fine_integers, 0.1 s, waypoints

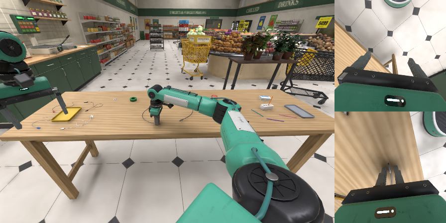R 647 -468 16, 0 0 -100, -57 82 0, 22. L 658 -2 275, 0 0 -100, 0 100 0, 110. Camera 122 -63 526, 61 -57 -54, -68 -73 0
64721,-46772,1583,9450,-29904,50,2249,65795,-239,27549,32,-31389,-29,11000

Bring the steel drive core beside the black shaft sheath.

64735,-46761,1621,9454,-29907,49,2249,65772,-196,27544,38,-31401,-12,11000
